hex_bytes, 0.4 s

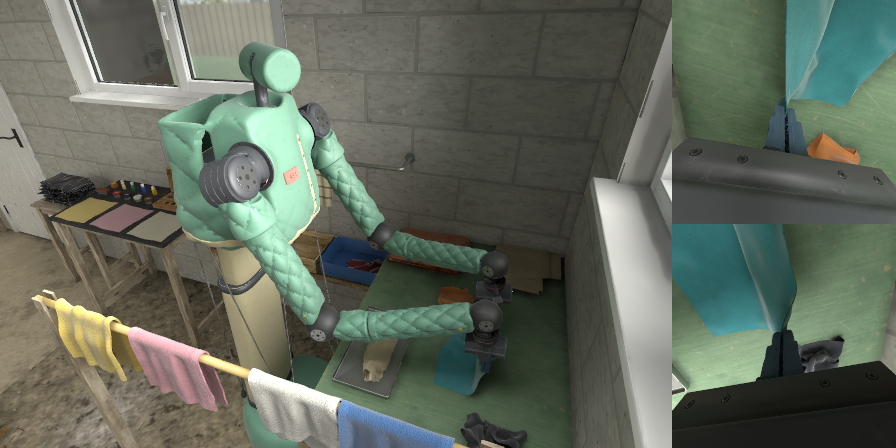R 391 1048 820, 11 99 -5, 91 -12 -39, 2. L 487 1049 1043, 11 99 -5, -91 12 39, 2. Base. Camera 1974, -3 53 85, 100 6 0

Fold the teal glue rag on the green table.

7F88588437DB8007FFF6D8137318D88268017FFF6D800800800
